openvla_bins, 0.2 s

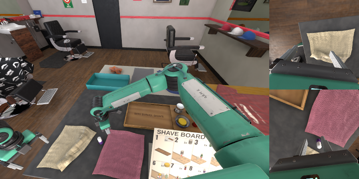R -164 231 614, 2 74 67, 41 61 -68, 47. L -489 309 498, 1 75 66, 39 -61 69, 110. Base. Head -9 41. Camera 698, 0 -75 -66

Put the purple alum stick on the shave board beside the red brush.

103 143 123 128 128 128 108 128 128 128 128 128 128 255 128 128 128 128 128
